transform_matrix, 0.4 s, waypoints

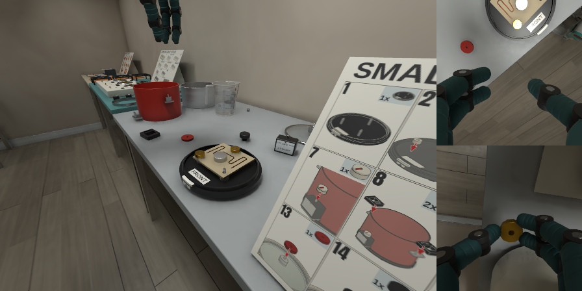R 425 -403 94, 1 3 -100, 6 100 3, 17, tips 0 -17 145, 12 16 146, -12 18 146. L 440 369 303, 0 0 -100, -87 -49 1, 40, tips 0 29 146, 12 -28 147, -12 -28 146. Base. Head 36 29. Camera 182 53 271, 71 51 -48, 59 -81 0
right matrix: -0.998 0.061 0.011 0.425 0.061 0.998 0.028 -0.403 -0.009 0.029 -1.000 0.094; gripper: 0.017; thumb: 0.000 -0.017 0.145; index: 0.012 0.016 0.146; middle: -0.012 0.018 0.146
left matrix: 0.493 -0.870 -0.005 0.440 -0.870 -0.493 -0.005 0.369 0.002 0.006 -1.000 0.303; gripper: 0.040; thumb: 0.000 0.029 0.146; index: 0.012 -0.028 0.147; middle: -0.012 -0.028 0.146
base: 0.000 0.000 0.000
head: 0.626 0.505

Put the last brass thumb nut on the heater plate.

right matrix: -0.921 -0.390 0.005 0.425 -0.390 0.921 0.020 -0.397 -0.012 0.016 -1.000 0.204; gripper: 0.002; thumb: 0.000 -0.007 0.142; index: 0.012 0.010 0.144; middle: -0.012 0.009 0.143
left matrix: 0.493 -0.870 -0.005 0.440 -0.870 -0.493 -0.004 0.369 0.001 0.006 -1.000 0.303
head: 0.625 0.505
